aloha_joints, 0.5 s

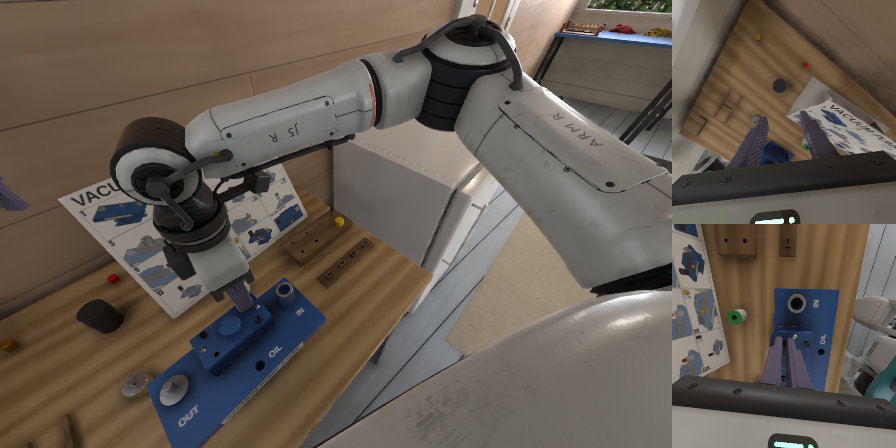R joints 103 9 -99 99 -78 82 164, 381 26 935, 0 0 -100, -97 -24 0, 8. L joints 116 38 -99 70 -73 103 -83, 540 282 1087, 0 0 -100, 91 -41 0, 54. Torso joints 341. Base. Camera 143 -34 1311, 63 -29 -72, -42 -91 0
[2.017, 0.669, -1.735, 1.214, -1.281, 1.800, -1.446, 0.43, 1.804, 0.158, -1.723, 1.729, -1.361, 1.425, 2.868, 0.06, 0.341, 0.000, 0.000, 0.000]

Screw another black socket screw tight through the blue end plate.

[2.017, 0.669, -1.735, 1.214, -1.281, 1.800, -1.446, 0.43, 1.796, 0.159, -1.715, 1.729, -1.367, 1.433, 2.749, 0.14, 0.341, 0.000, 0.000, 0.000]
